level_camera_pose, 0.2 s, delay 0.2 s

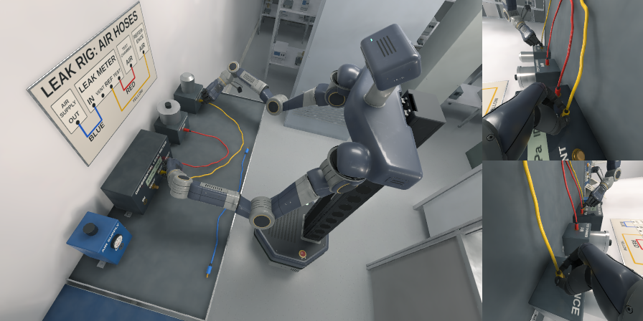R -131 887 1028, -71 69 15, -21 0 -98, 3, tips 15 35 124, 15 59 126, 7 45 62, -10 43 55, -22 42 51. L -251 887 548, -71 68 19, -26 0 -96, 2, tips 15 -36 124, 15 -60 125, 7 -45 63, -10 -43 56, -22 -42 51. Base. Camera 943, 7 81 58, 100 -9 0
R467722507429569515479500402003t500500500i500500500m500500500r500500500l500500500 L437722387429568519474500404002t500500500i500500500m500500500r500500500l500500500 B500500500

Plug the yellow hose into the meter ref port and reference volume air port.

R467721507429569515479500402010t500493500i499507500m500499502r500499502l500499502 L438721387429568519473500404010t500508500i499494500m500501501r500500501l501501501
